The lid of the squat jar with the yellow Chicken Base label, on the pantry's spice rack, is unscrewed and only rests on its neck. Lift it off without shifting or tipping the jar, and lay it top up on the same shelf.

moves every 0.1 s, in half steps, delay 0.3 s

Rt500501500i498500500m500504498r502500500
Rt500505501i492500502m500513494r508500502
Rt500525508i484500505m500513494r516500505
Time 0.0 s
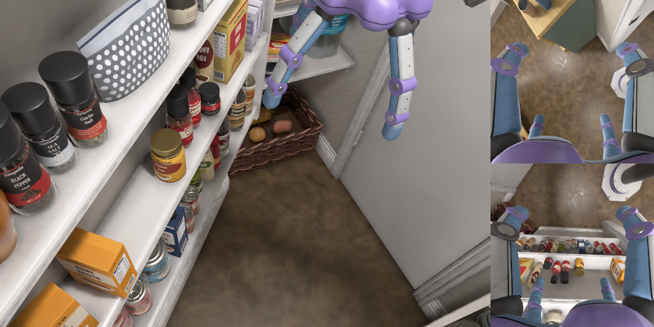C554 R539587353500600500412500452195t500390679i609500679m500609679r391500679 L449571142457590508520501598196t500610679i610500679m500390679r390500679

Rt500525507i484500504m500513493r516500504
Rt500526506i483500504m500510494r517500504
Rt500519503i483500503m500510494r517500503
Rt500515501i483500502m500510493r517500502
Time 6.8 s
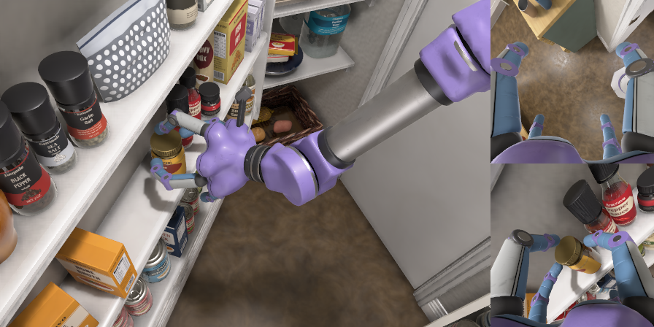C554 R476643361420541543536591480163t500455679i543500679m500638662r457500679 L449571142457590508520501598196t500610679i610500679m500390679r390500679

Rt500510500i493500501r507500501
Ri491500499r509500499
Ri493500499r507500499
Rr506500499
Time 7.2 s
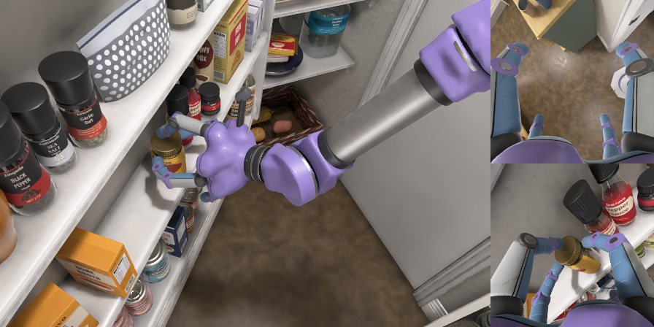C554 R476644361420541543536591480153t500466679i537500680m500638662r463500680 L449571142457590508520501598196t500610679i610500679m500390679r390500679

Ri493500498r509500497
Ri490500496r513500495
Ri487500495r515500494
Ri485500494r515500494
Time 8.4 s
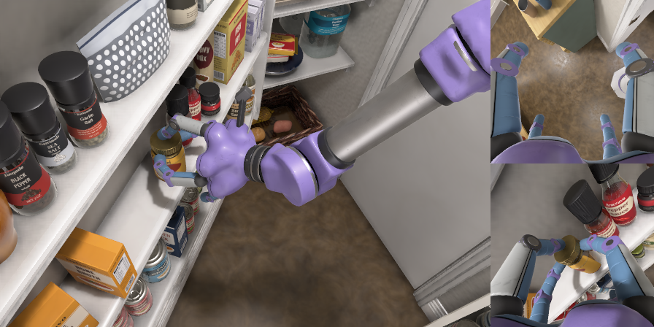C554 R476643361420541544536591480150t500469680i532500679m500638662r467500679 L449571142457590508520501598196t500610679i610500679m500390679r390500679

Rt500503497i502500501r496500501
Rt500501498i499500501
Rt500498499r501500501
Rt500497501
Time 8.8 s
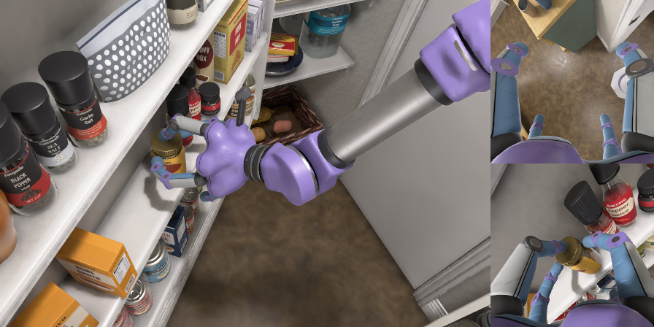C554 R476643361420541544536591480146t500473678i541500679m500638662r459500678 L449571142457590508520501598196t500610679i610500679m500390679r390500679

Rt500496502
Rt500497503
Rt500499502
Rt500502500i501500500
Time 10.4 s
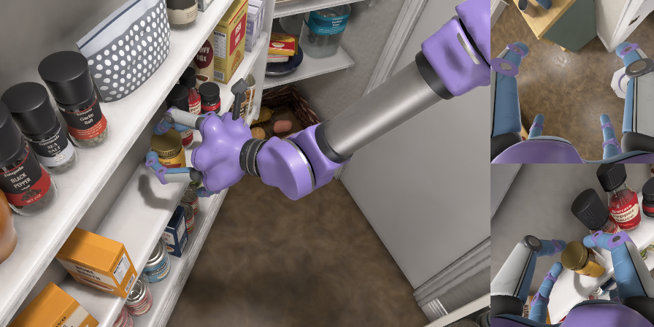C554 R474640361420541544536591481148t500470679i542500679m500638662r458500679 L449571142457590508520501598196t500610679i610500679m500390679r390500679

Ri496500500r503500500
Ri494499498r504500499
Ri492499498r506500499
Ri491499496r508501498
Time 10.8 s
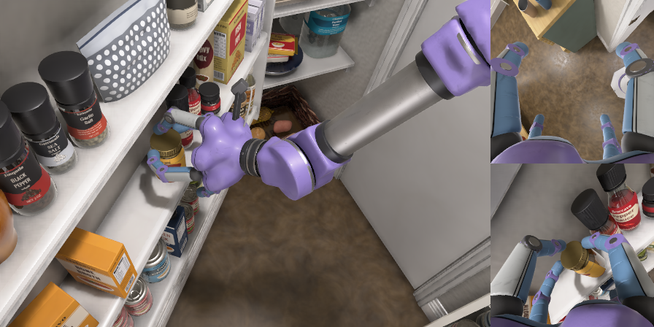C554 R474640361420541544536591481148t500470679i537500680m500638662r463500679 L449571142457590508520501598196t500610679i610500679m500390679r390500679

Ri490500496r510501497
Rr511501496
Ri490501496r512501495
hold
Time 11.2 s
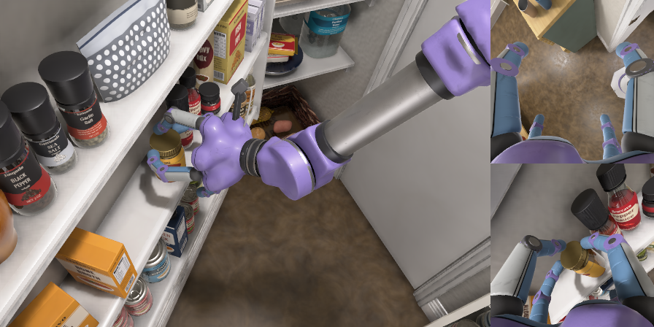C554 R474640361420540544536591481148t500470679i535499679m500638662r463500680 L449571142457590508520501598196t500610679i610500679m500390679r390500679

hold
R500492500
R500482500
R500476500500498500500
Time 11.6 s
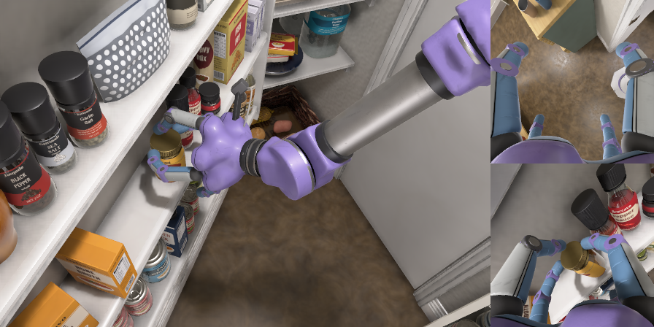C554 R474640361420540544536591481148t500470679i536500679m500638662r464500679 L449571142457590508520501598196t500610679i610500679m500390679r390500679

R500478498
R500486498
hold
hold
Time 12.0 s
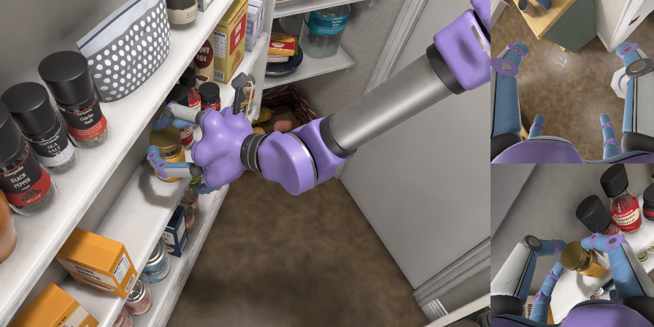C554 R474636361419541543536591481148t500470679i536501679m500638662r464501679 L449571142457590508520501598196t500610679i610500679m500390679r390500679

hold
R498500494
R497498482500498500500
R494498464500492500500
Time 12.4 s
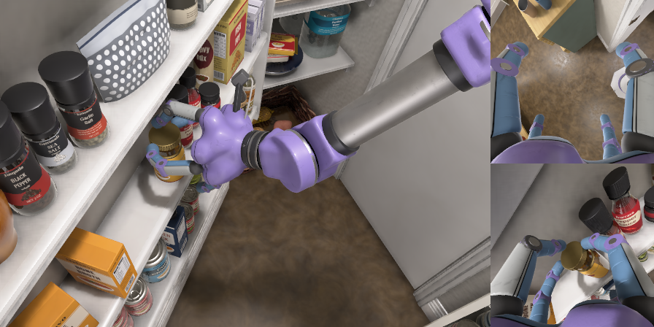C554 R474635361419541543536591481148t500470679i536501679m500638662r464501679 L449571142457590508520501598196t500610679i610500679m500390679r390500679

R489498449500488500500
R486502431500482500500
R483506421500476500500
R486526423500472502500
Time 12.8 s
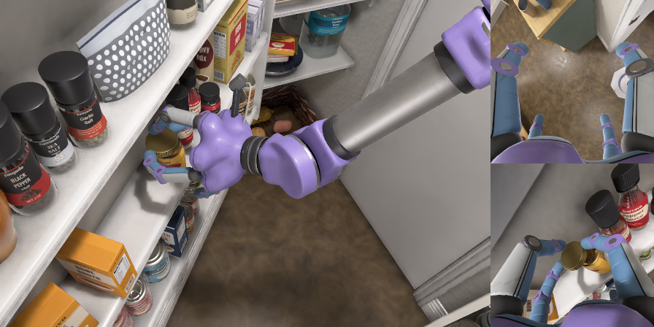C554 R473635356418541540537591482148t500470679i536501679m500638662r464501679 L449571142457590508520501598196t500610679i610500679m500390679r390500679

R488546433500470502500
R491568452498472500500
R496580472498476500500
R499582488500484500500
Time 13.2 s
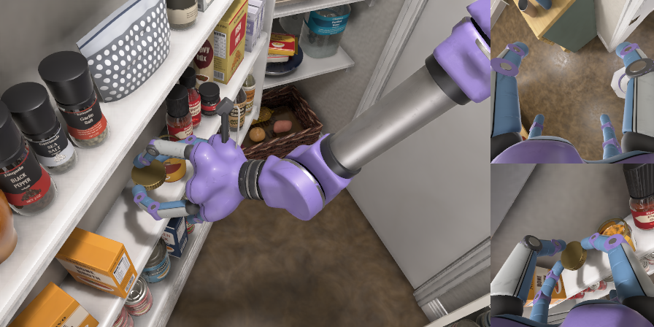C554 R469638339412540526539592489148t500470679i536501679m500638662r464501679 L449571142457590508520501598196t500610679i610500679m500390679r390500679

R500574496
R500554500500498498500
R500538500
R500524502
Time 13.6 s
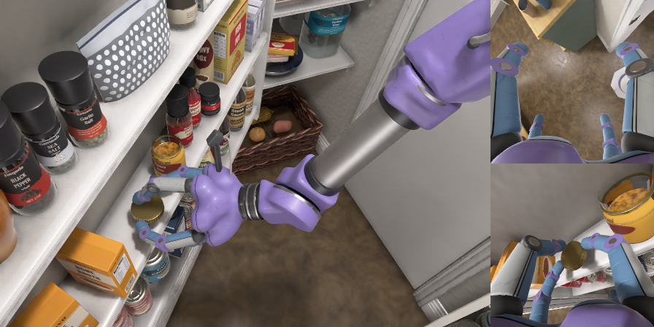C554 R468655334409540512540592495148t500470679i536501679m500638662r464501679 L449571142457590508520501598196t500610679i610500679m500390679r390500679

R500518500
R500508500500500500500
Ri498501500r502501499
Ri497503499r502503499
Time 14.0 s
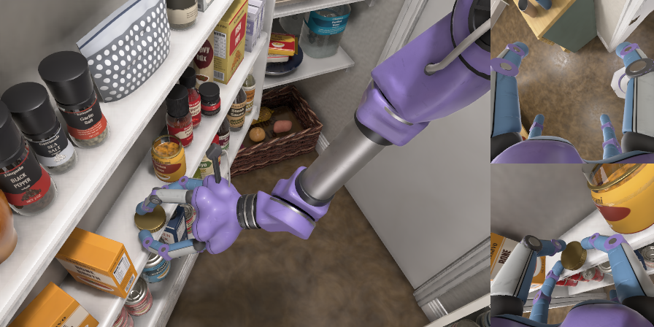C554 R468662334409541512540591495148t500470679i536500679m500638662r464500679 L449571142457590508520501598196t500610679i610500679m500390679r390500679

Ri497504499r503504499
Ri504503500r496503499
Ri507503499r493503499
Ri507502499r493502499
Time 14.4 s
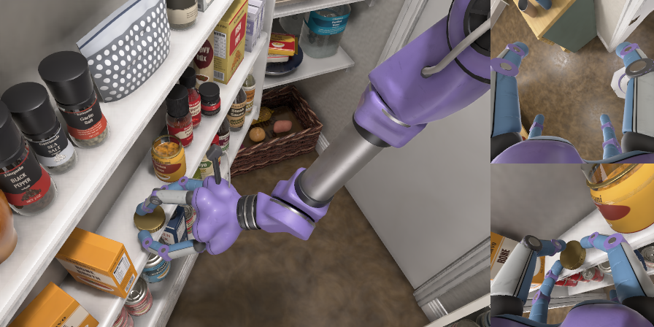C554 R468662334409540512540591495148t500470679i536498679m500638662r463498679 L449571142457590508520501598196t500610679i610500679m500390679r390500679

Ri508502500r491502501
Ri509502502r491501502
Ri507501503r493501503
Ri502501503r499501503
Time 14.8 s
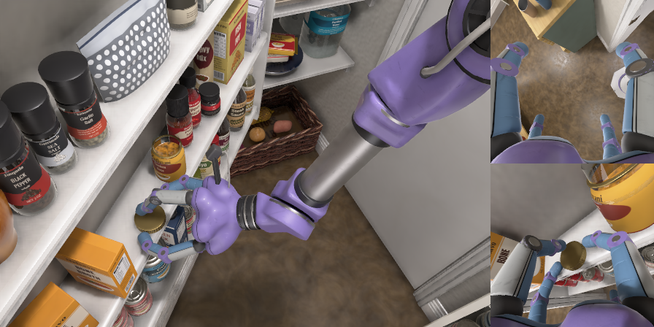C554 R468663334409540512540591495148t500470679i541499678m500638662r459499678 L449571142457590508520501598196t500610679i610500679m500390679r390500679

Ri496501502r506502502
hold
hold
hold
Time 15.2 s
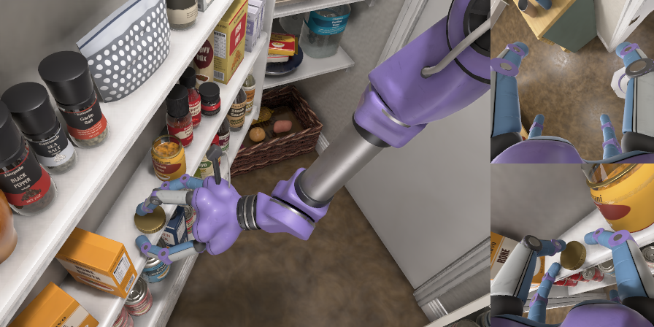C554 R468663334409540512540591495148t500470679i546498680m500638662r453498681 L449571142457590508520501598196t500610679i610500679m500390679r390500679

hold
R506496500
R514488499500502500500
R526472499500508500500i499500498r499500498
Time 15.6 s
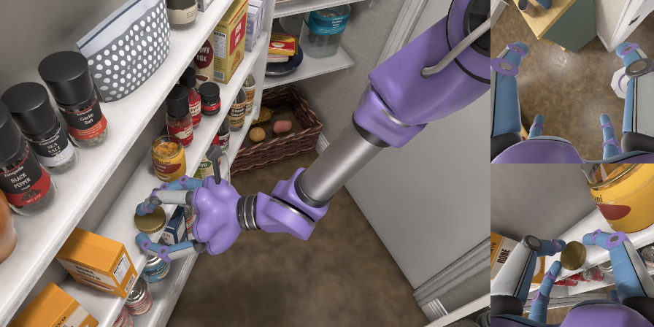C554 R468663334409540512540591495148t500470679i543497681m500638662r458497681 L449571142457590508520501598196t500610679i610500679m500390679r390500679

R534458496500514500500i500500498r499499498
R538454492500522500500r499500498
R536460492500528500500i501501499
R534464492500530500500
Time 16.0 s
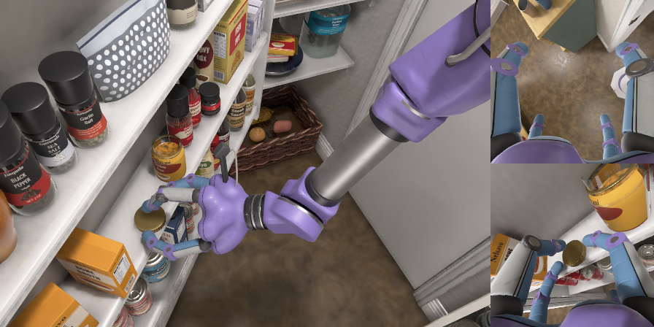C554 R472659333410541515540591493148t500470679i541499680m500638662r459499680 L449571142457590508520501598196t500610679i610500679m500390679r390500679

R536466492500530500500
R538466492500528500500
R538466494500526500500
R530472494502520500500
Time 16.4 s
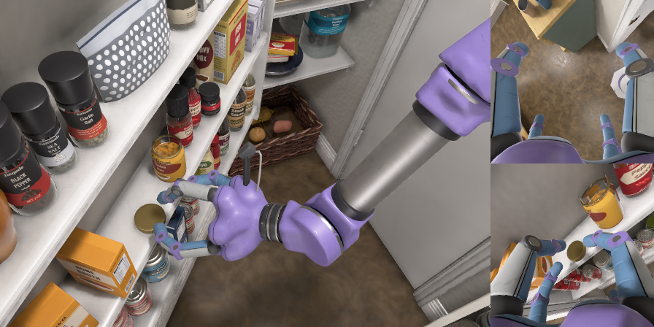C554 R480650332415541533538591485148t500470679i542499679m500638662r458500679 L449571142457590508520501598196t500610679i610500679m500390679r390500679

R520482497502512500500
R508492500
hold
R500498500500500500500
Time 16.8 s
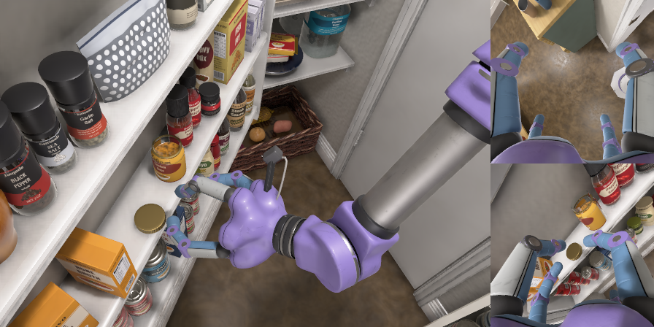C554 R487644331422541547535591480148t500470679i542500679m500638662r458500679 L449571142457590508520501598196t500610679i610500679m500390679r390500679

hold
R500500500
hold
hold
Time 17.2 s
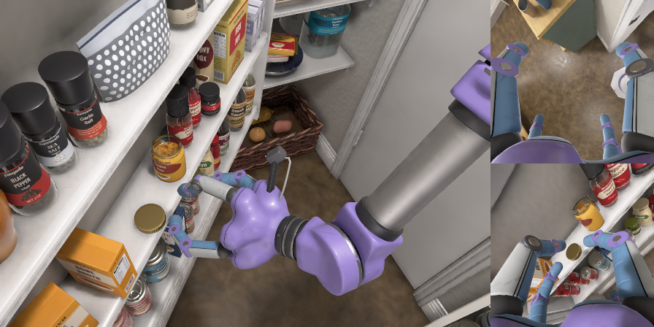C554 R488643331422541548535591479148t500470679i542500679m500638662r458500679 L449571142457590508520501598196t500610679i610500679m500390679r390500679

hold
hold
hold
hold
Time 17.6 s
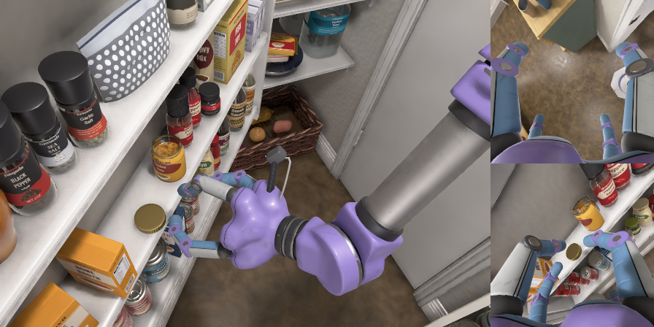C554 R488643331422541548535591479148t500470679i542500679m500638662r458500679 L449571142457590508520501598196t500610679i610500679m500390679r390500679

hold
hold
hold
hold
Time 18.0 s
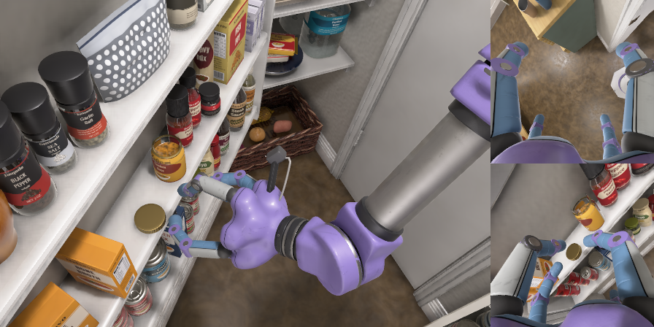C554 R488643331422541548535591479148t500470679i542500679m500638662r458500679 L449571142457590508520501598196t500610679i610500679m500390679r390500679

hold
hold
hold
hold
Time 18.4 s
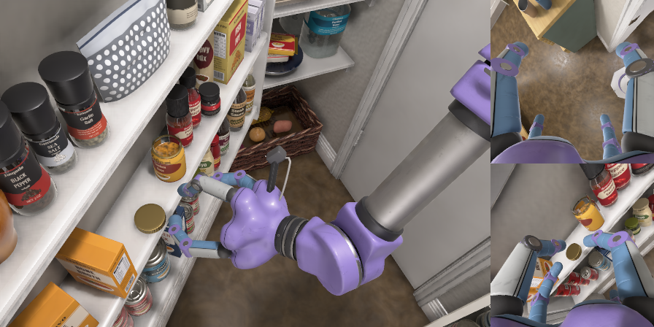C554 R488643331422541548535591479148t500470679i542500679m500638662r458500679 L449571142457590508520501598196t500610679i610500679m500390679r390500679

hold
hold
hold
hold
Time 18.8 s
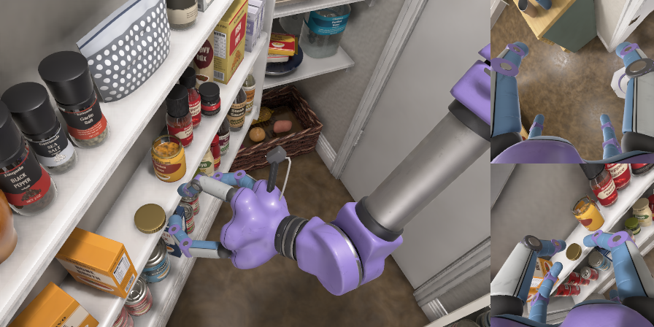C554 R488643331422541548535591479148t500470679i542500679m500638662r458500679 L449571142457590508520501598196t500610679i610500679m500390679r390500679

done
